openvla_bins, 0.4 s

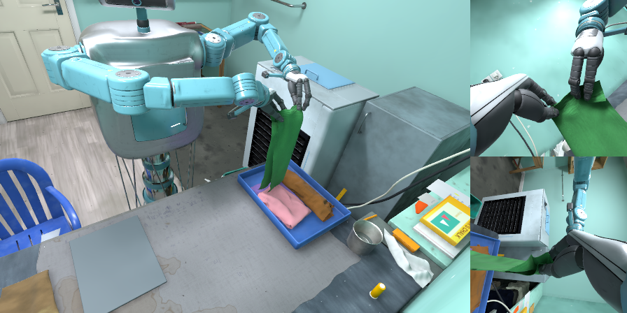R 149 -133 877, 61 59 53, 16 -75 64, 0, tips 15 37 126, 21 51 126, 2 54 128. L 218 -168 897, 8 100 -4, -30 6 95, 0, tips 17 -38 125, 23 -51 126, 2 -47 125. Base. Camera 814, 9 -77 -64

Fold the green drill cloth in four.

136 145 122 125 144 127 1 128 128 128 128 128 128 128 128 128 135 144 123 124 125 122 0 128 128 128 128 128 128 128 128 128 128 128 128
